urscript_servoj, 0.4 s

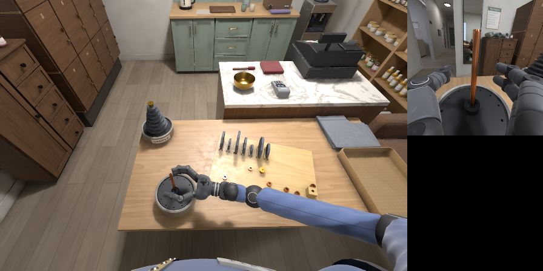R joints 23 41 -75 109 -3 17 121, 503 135 959, 17 99 -1, 99 -17 0, 88, tips 0 -59 179, 15 52 176, -15 52 176. Torso joints 917. Base. Head 0 50. Camera 132 -6 1728, 64 0 -77, 0 -100 0
servoj([0.4060, 0.7192, -1.3114, 1.9050, -0.0579, 0.2991, 2.1165])
rq_move(107)
set_thumb([0.000, -0.059, 0.179])
set_index([0.015, 0.052, 0.176])
set_middle([-0.015, 0.052, 0.176])
set_torso([0.917])
set_base([0.000, 0.000, 0.0000])
set_head([0.0014, 0.8717])

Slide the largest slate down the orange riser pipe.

servoj([0.4038, 0.7502, -1.3057, 1.9239, -0.0600, 0.3071, 2.1053])
rq_move(55)
set_thumb([0.000, -0.076, 0.177])
set_index([0.015, 0.074, 0.179])
set_middle([-0.015, 0.074, 0.179])
